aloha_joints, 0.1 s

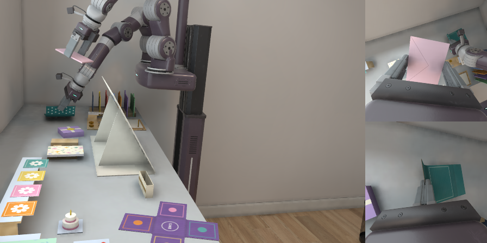R joints -41 32 78 31 122 -34 71, 497 51 898, 54 -16 -83, 22 -92 32, 0. L joints 31 13 -12 133 43 36 91, 412 293 1176, 44 -21 -87, -43 -90 0, 87. Torso joints 800. Base. Camera 276 1663 1278, -22 -94 -25, -98 20 9
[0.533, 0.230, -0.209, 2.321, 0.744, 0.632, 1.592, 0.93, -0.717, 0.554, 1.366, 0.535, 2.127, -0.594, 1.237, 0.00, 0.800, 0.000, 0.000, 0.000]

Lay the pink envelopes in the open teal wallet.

[0.533, 0.229, -0.209, 2.322, 0.744, 0.631, 1.592, 0.88, -0.724, 0.450, 1.378, 0.600, 2.146, -0.614, 1.210, 0.02, 0.800, 0.000, 0.000, 0.000]
